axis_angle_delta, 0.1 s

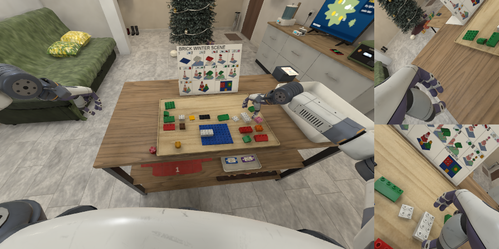R 642 -292 873, 0 0 -100, 95 32 0, 71, tips 15 4 124, 24 89 125, 6 90 125, -10 40 66, -21 39 60. L 469 429 991, 0 0 -100, -99 17 0, 16, tips 15 -31 124, 24 -62 126, 6 -62 125, -10 -40 66, -22 -39 60. Base. Head 5 51. Camera 126 7 1364, 62 6 -78, 9 -100 0

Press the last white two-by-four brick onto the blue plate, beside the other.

right position: 0.0 0.0 -0.7; rotation: -0.31 -0.92 -0.24 0.2; gripper: 6.4; thumb: 0.0 0.1 0.0; index: -0.1 0.0 0.0; middle: 0.1 -0.1 0.0; ring: 0.0 0.1 0.0; little: 0.0 -0.1 0.0
left position: 0.0 0.0 0.0; gripper: 1.6; thumb: 0.0 0.0 0.0; index: 0.0 0.0 0.0; middle: 0.0 -0.1 0.1; ring: 0.0 0.0 0.0; little: 0.0 -0.1 0.0
base: 0.0 0.0 0.0
